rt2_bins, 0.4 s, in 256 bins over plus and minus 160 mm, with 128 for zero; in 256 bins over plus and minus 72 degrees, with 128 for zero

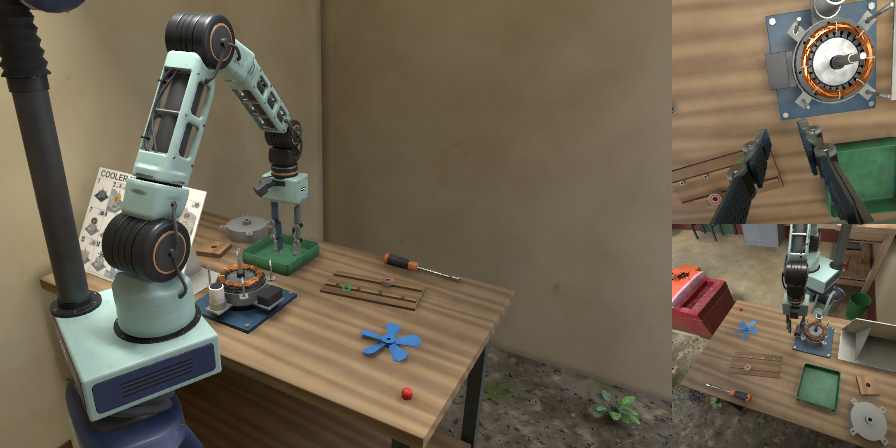R 420 221 159, -1 0 -100, -52 85 0, 38. Base. Camera -184 -870 742, 52 76 -39, 82 -57 0

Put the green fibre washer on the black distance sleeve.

0 192 97 89 128 128 130 185 128 128 128
